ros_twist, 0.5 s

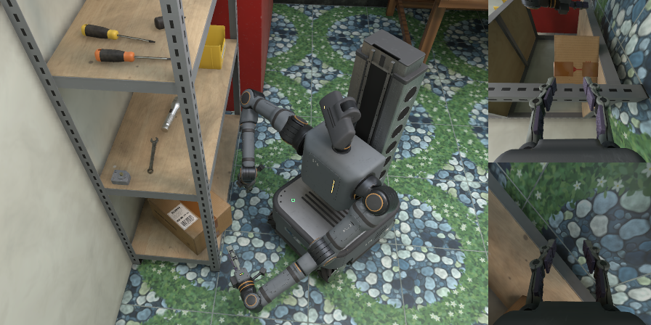R 201 -388 119, -16 -35 -92, -1 93 -36, 50. L 495 -109 201, -26 -96 -2, -4 3 -100, 51. Camera 940 591 1812, -38 -50 -78, -78 63 -2

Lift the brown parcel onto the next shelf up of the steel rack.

right_twist: {linear: {x: 0.126, y: -0.062, z: 0.098}, angular: {x: -0.34, y: -0.26, z: 0.08}}
right_gripper: {position: 0.050}
left_twist: {linear: {x: 0.000, y: 0.000, z: 0.000}, angular: {x: 0.00, y: 0.00, z: 0.00}}
left_gripper: {position: 0.051}
